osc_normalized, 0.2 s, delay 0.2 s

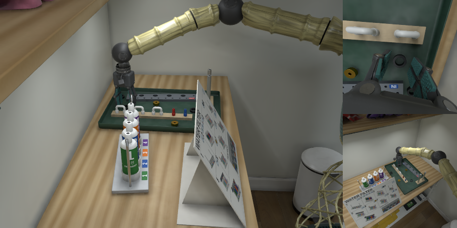R 986 -395 835, 0 -1 -100, 94 -34 0, 54. Base. Camera 815 1047 1557, -2 -88 -48, -100 2 0

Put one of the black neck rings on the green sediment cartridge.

[-0.001, 0.003, -0.012, 0.000, 0.000, 0.000, 0.04, 0.000, 0.000, 0.000]
